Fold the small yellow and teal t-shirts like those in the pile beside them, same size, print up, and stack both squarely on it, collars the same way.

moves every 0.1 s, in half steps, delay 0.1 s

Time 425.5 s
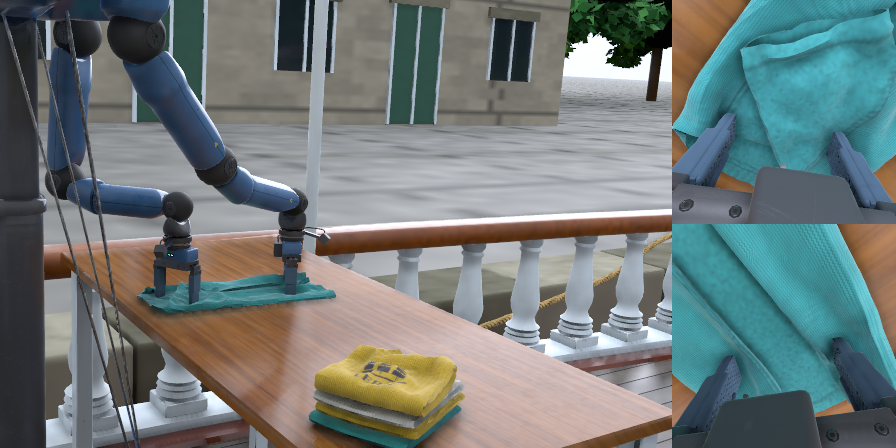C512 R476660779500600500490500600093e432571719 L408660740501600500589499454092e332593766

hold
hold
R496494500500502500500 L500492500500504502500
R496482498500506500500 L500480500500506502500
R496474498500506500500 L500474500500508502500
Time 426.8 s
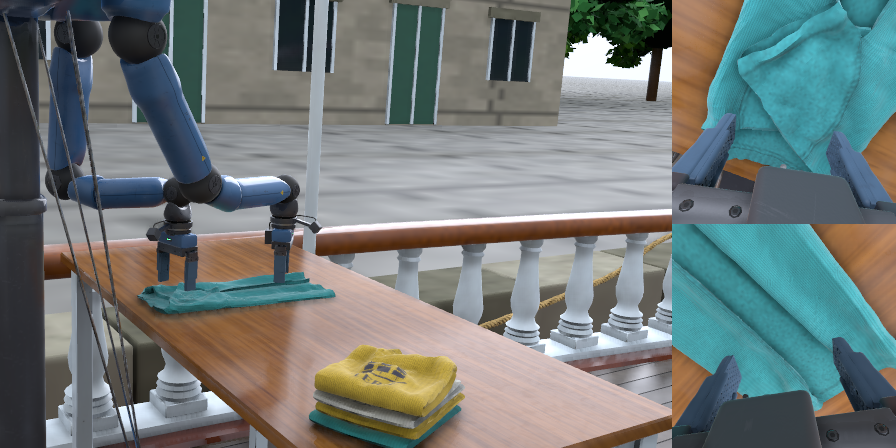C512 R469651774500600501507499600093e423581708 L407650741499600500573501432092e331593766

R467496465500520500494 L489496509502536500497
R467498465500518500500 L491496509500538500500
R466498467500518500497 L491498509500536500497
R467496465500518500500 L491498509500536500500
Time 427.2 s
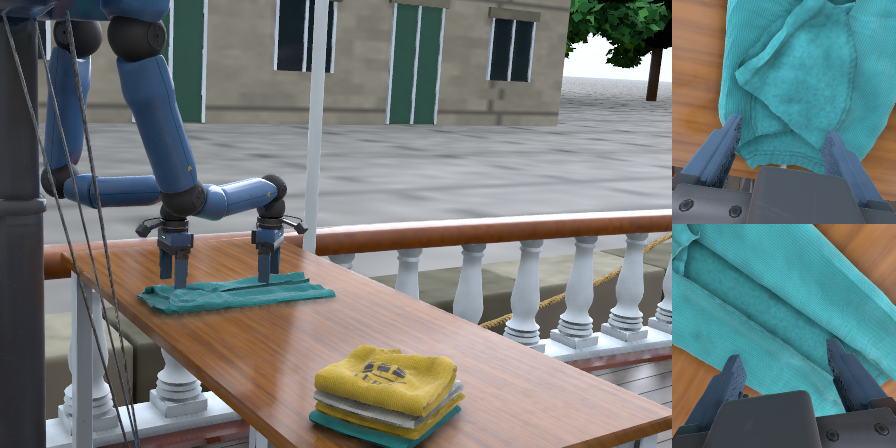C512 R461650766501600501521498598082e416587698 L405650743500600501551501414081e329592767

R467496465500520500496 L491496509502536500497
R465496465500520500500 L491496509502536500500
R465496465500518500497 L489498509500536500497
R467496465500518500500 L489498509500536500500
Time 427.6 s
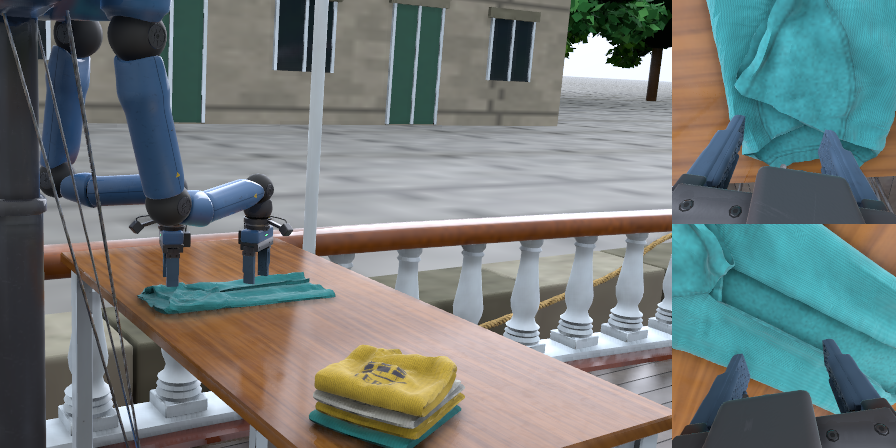C512 R454649758501600502536498593075e410591690 L403649745500600502525502403075e326592767

R467496465500520500497 L491496507500536500497
R467496465500520500500 L491496507500536500500
R467496465500518500497 L491496509502536500497
R467496465500518500500 L491498509502536500500
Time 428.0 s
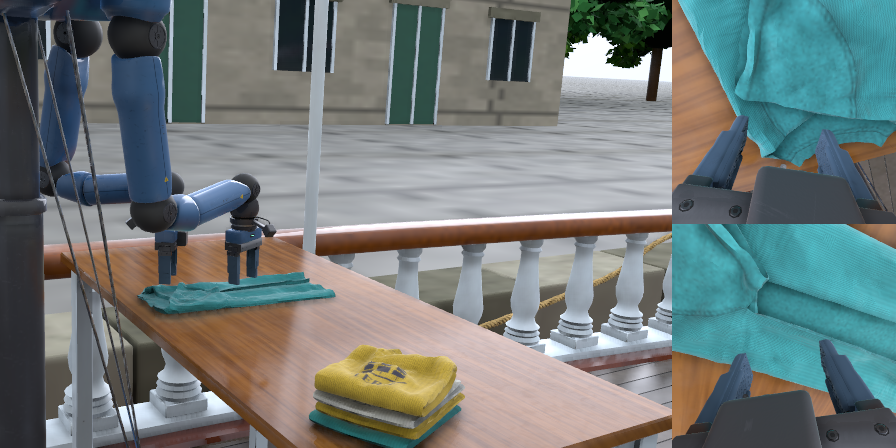C512 R446648750502600502549498587069e404593681 L401648747500600501497501400069e323591768

R467494465500520500497 L489498509500536500497
R467494465500520500500 L489496509500536500500
R467496465502518500497 L491496509500536498496
R467496465502518500500 L491496509500536498500
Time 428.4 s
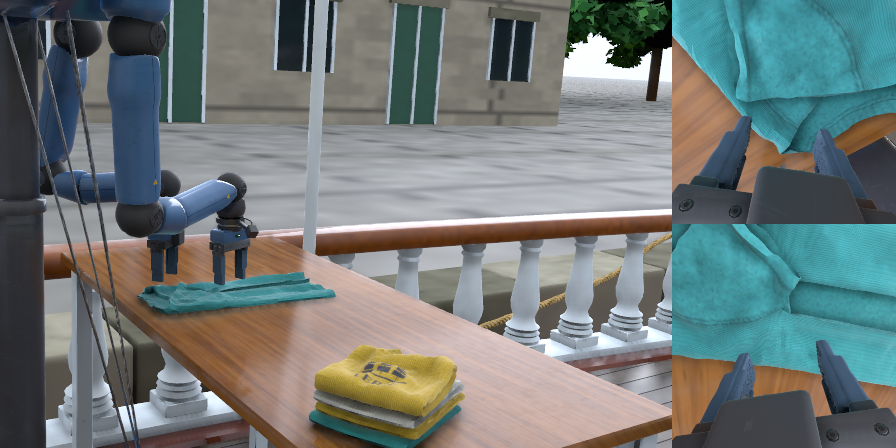C512 R439647742502600502562497579063e398593672 L398648749501600502470502405063e321591768

R467496465500518500497 L491496507502536500497
R467496465500520500500 L491496507502536500500
R465498465500520500494 L491498509500536500495
R455506464500516500500 L490504505500534500500
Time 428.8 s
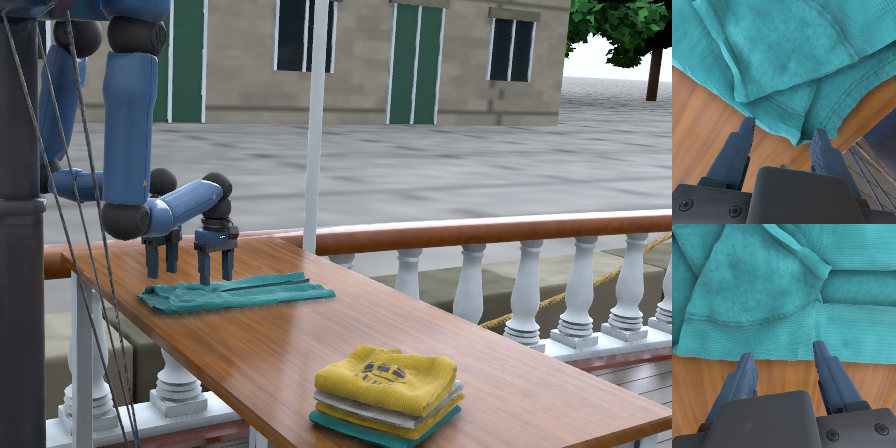C512 R431646735503600502572496569057e394593662 L397647751502600502444503417056e318590768

R443514461500514500495 L488510499502532500494
R439516459502516500500 L488512497502530500500
R439516459502516500494 L490512497502530498495
R441518459502514500500 L490510497502530498500
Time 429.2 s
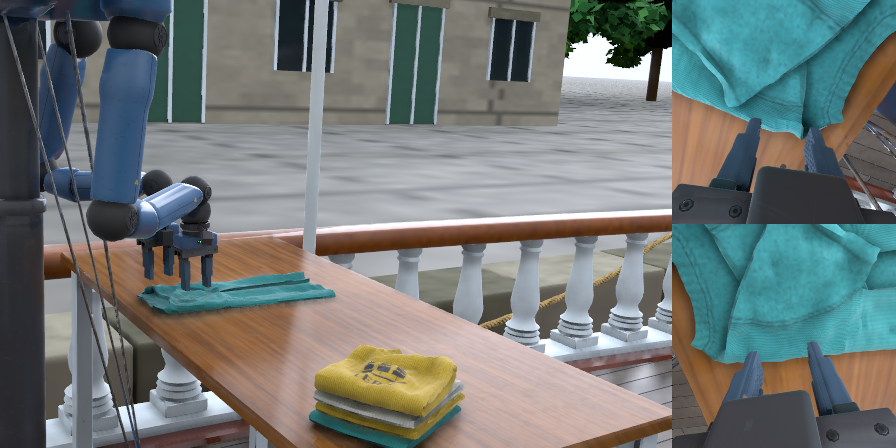C512 R420648726504600502581495559046e390591650 L394649751503600502425503434045e315589769

R445516462502514500500 L490510499502528500500
R466510477 L494506500502516500500
hold
R500500500
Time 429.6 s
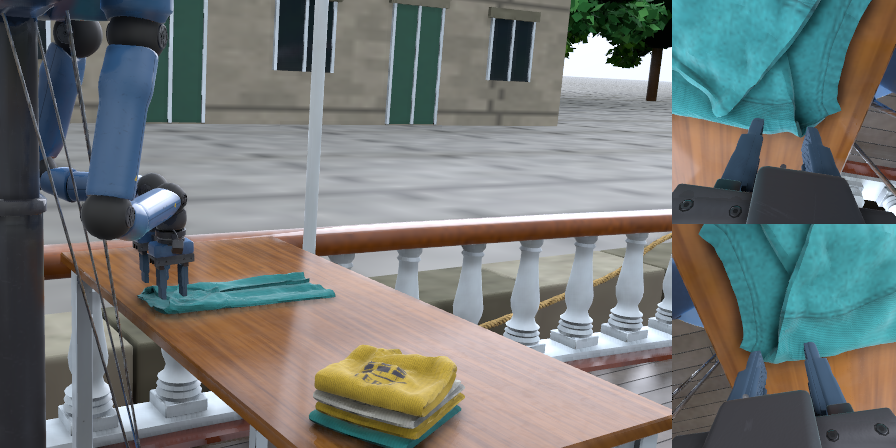C512 R409651719505600503586494551040e392587638 L392651751504600503414505449040e313589770

hold
R500502500 L500502500
R500510500 L500510500
R502518500 L500520500498500500500
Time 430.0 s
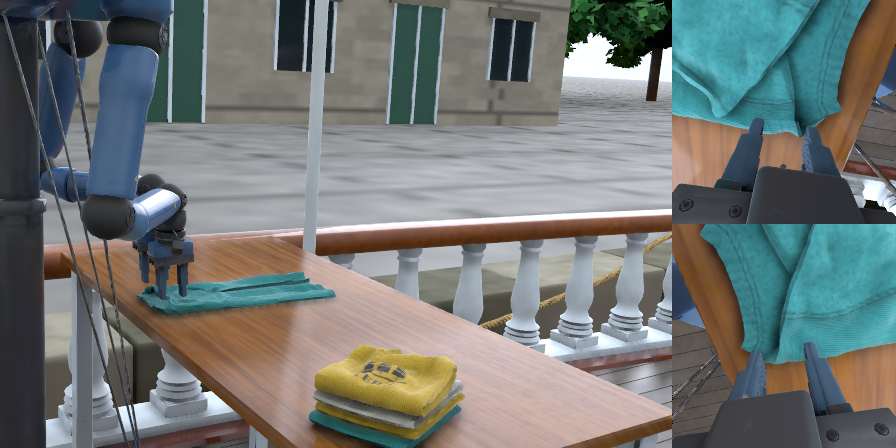C512 R409651719504600503586495551040e392587638 L392651751504600503414505449040e313589770

R504520500498500500500 L502524500
R504522500 L502524500
R504522500 L502522500500500498500
R502520500 L500520500
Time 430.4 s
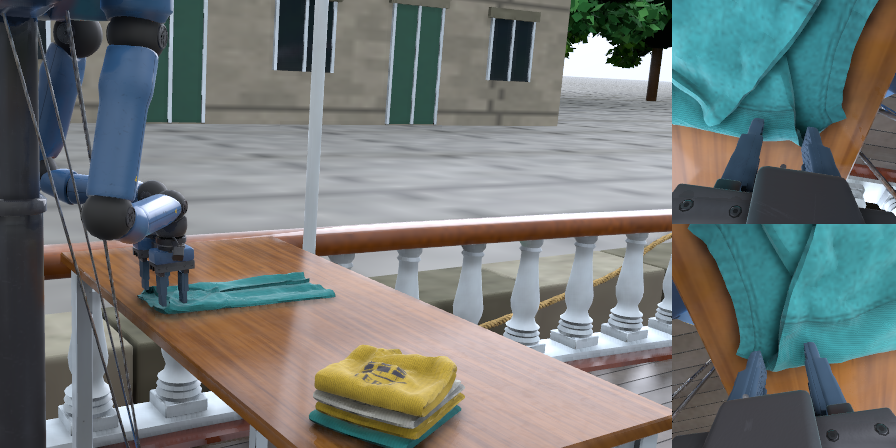C512 R410656719504600502586495551040e392588640 L392656751504600502414504449040e313589770

R500512500 L500514498
hold
hold
R500498500500502500500
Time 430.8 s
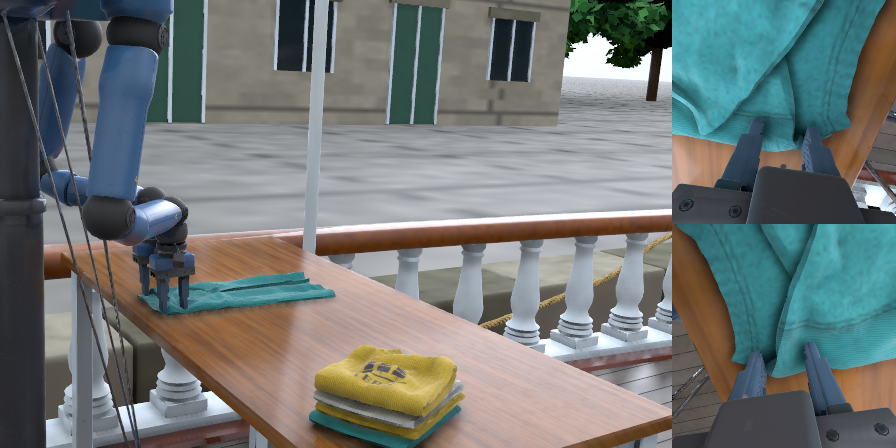C512 R410659719504600502586495551040e391588640 L393659751504600503414505449040e314589770

hold
hold
R500500500
R500502500 L500500500
L500502500
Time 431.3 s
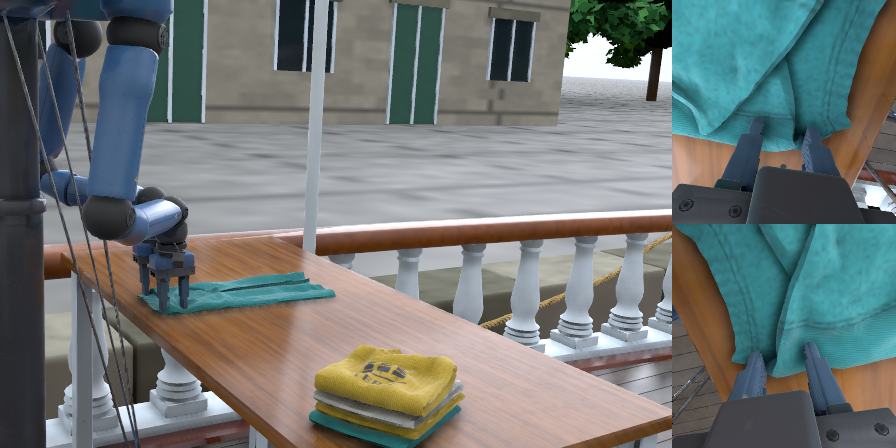C512 R410659719504600502586495551040e391588640 L393659751505600503414505449040e314589770

R500502500 L500504500
R500502500
R500502500
R500502500 L500502500
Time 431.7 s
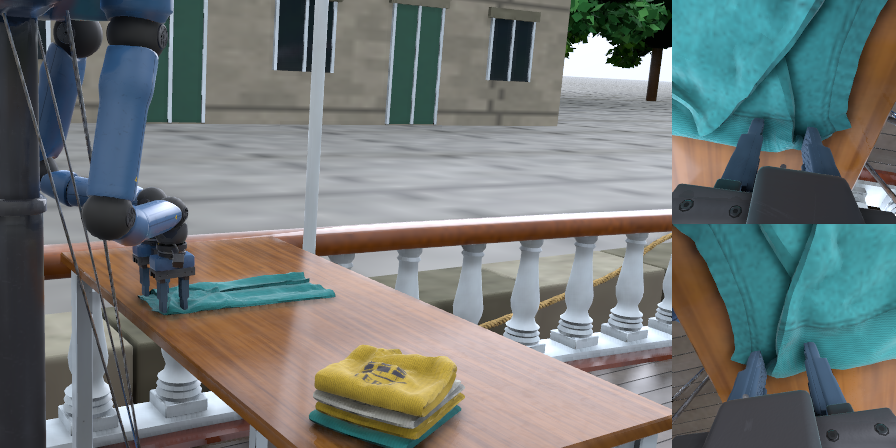C512 R410659719504600502586495551040e391588640 L393659751504600503414505449040e314589770

R500502500
R500502500
R502502500 L500502500
R502504498
hold
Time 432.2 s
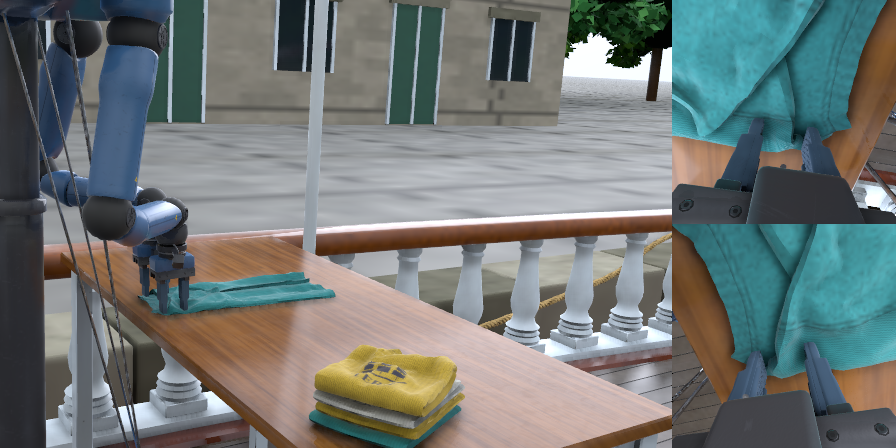C512 R410660719504600502586495551040e391588640 L393660751504600503414505449040e314589770

R500502500500500500496 L500504500500500500495
L502504502
R502504500500500500490 L504502502500500500490
R504504502500500500490 L504502502
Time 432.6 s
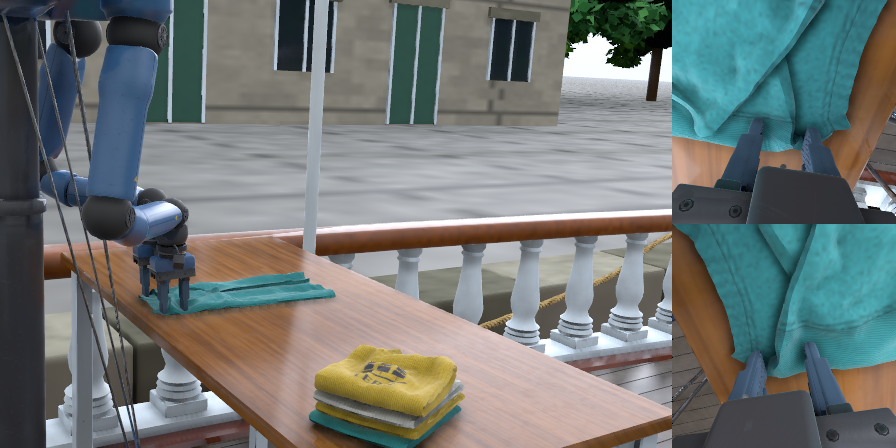C512 R410660719504600502586495551039e391588640 L393660751504600502414505449034e314589770

R506502502500500500495 L504502502500500500497
R506502502 L504502502
R504504502500498500492 L504502504500500500495
R504504502 L506502504
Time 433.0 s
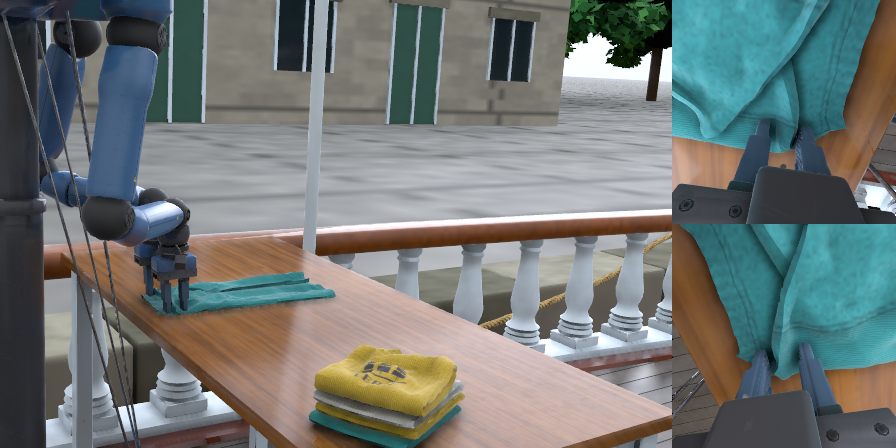C512 R411660719504600502586495551026e391588641 L394660751504600502414505449023e314589769

R506504502500500500496 L506502502500500500495
L504504502
R504502502500500500495 L504504502500500500496
R506502502 L504502504
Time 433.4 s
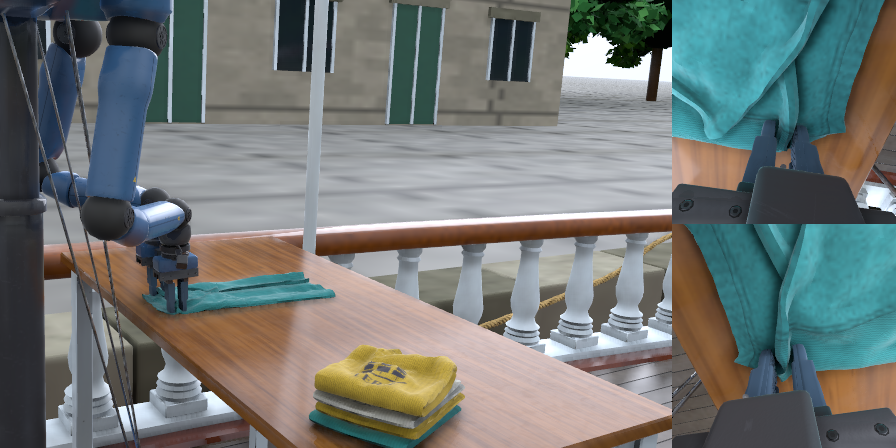C512 R412660720504600502586495551014e391589642 L395660752504600502414505449015e315589769

R506504502500500500493 L504502504500500500493
R506504502500500500493 L506504502500500500493
R506504502 L506504502
hold
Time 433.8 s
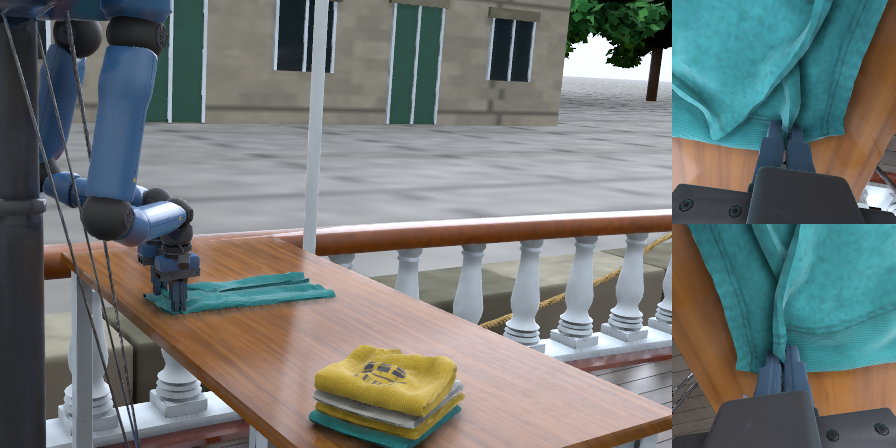C512 R413660720504600502586495551006e390589643 L395660752504600502414505449008e316590768

L502504502
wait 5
R502500500 L502500502
R502496500 L502498502
R502492502500500498500 L500496502500502500500
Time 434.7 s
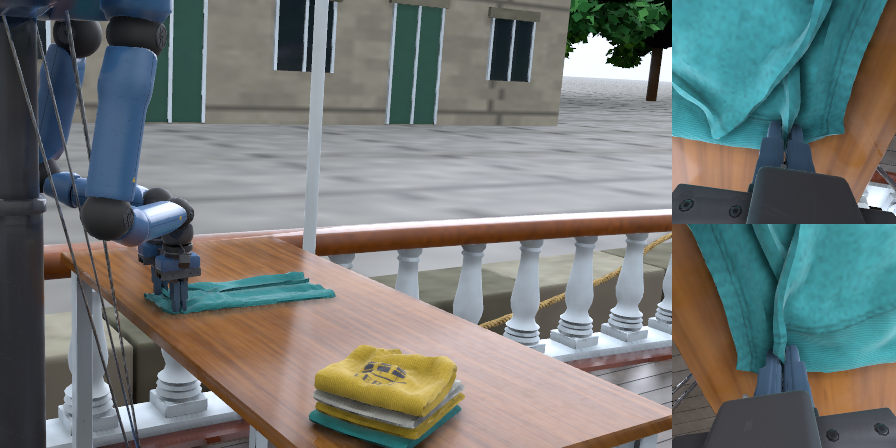C512 R413660720504600502586495551006e390589643 L396660753504600502414505449007e316590768

R500488502 L500490500
R500480500500500500495 L500480500
R500470500 L500468500
R500464500 L500464500500500500495
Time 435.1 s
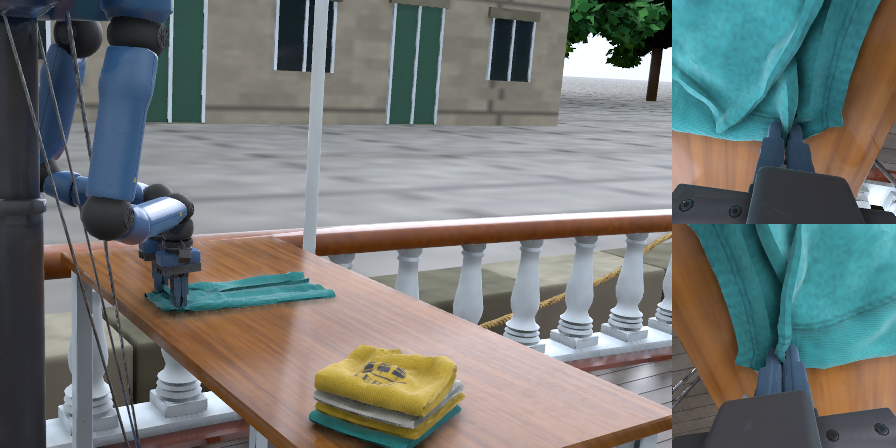C512 R413656721505600502586495551005e390589642 L396656753504600502414505449007e316590768

R500464500 L500464500
R500464500 L500464500
R498462500 L500464500
R498458500500500498500 L498458500502500498500
